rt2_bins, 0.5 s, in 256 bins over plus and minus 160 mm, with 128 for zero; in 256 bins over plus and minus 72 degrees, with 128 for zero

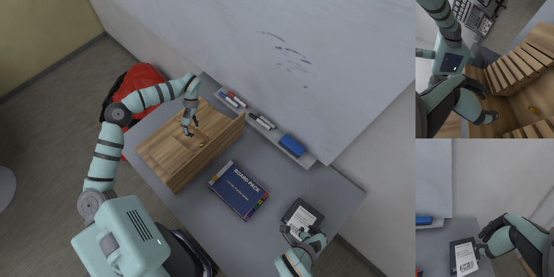R 549 -300 1036, 32 39 -86, 77 -64 0, 12, tips 13 27 104, 18 52 105, 4 52 105. L 566 258 949, 13 -28 -95, 96 29 4, 35, tips 13 -16 104, 20 -63 105, 5 -63 105. Base. Camera 307 -203 1872, 26 37 -89, 72 -69 -8

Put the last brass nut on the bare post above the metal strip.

0 128 128 128 128 128 128 215 128 128 128 128 128 128 128 128 128 135 126 99 118 125 178 147 128 128 128 128 128 128 128 128 128 128 128 128
